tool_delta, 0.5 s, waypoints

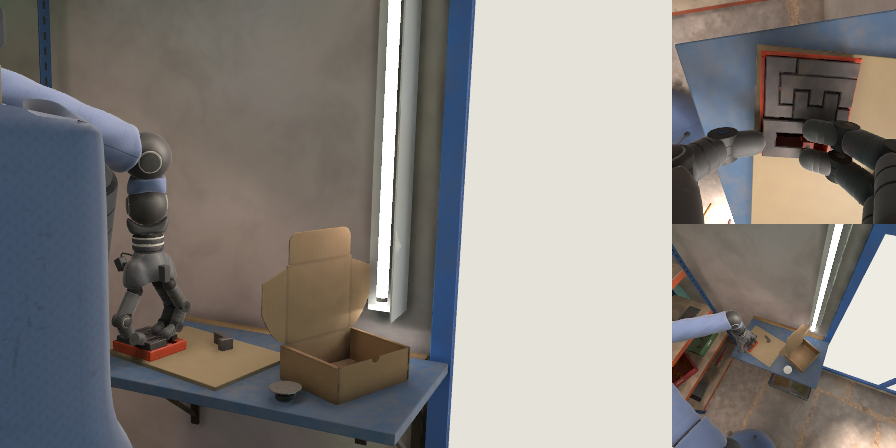R -343 475 1390, 2 100 0, 56 -1 83, 32, tips 0 -29 160, 15 26 160, -15 26 161. Base. Camera 516, 1 17 99, 100 -3 0

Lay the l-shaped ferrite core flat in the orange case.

R500500499500500500511t500495499i500506500m500507500 B500500500
